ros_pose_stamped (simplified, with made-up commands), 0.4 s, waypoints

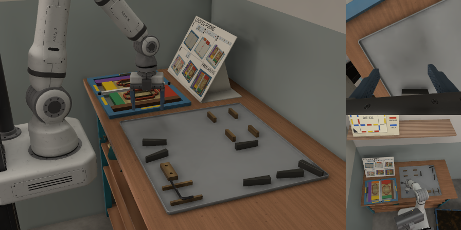R 392 52 96, -1 0 -100, 93 -37 -1, 88. Base. Camera -35 -1199 692, 35 83 -43, 92 -39 -1
pose: {position: {x: 0.3920, y: 0.0517, z: 0.0958}, orientation: {x: -0.828, y: -0.560, z: 0.003, w: 0.003}}
gripper: {position: 0.0877}
base: {forward: 0.0000, left: 0.0000, turn_left: 0.000}

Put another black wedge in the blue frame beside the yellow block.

pose: {position: {x: 0.3746, y: -0.0557, z: 0.0841}, orientation: {x: -0.850, y: -0.528, z: 0.004, w: 0.002}}
